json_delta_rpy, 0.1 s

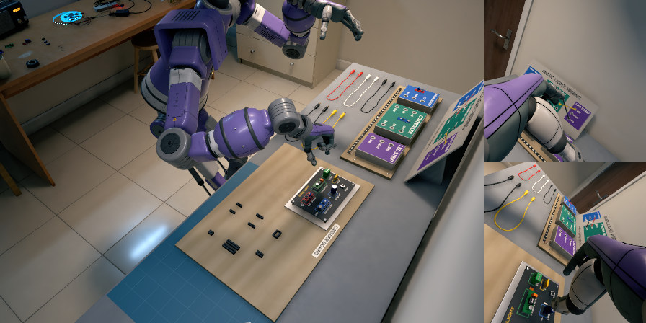R 472 -320 147, 28 -9 -96, 56 82 9, 25, tips 15 19 125, 15 75 126, 6 43 74, -10 40 66. L 475 2 364, 34 -81 -48, -92 -38 0, 96, tips 15 12 123, 21 -106 124, 4 -106 125, -13 -107 122. Base. Camera 477 -1101 864, -21 69 -70, 96 26 -4

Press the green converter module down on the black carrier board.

{"right": {"position": {"x": -3.8, "y": -6.1, "z": 9.4}, "rotation": {"roll": -0.2, "pitch": -1.3, "yaw": -1.3}}}
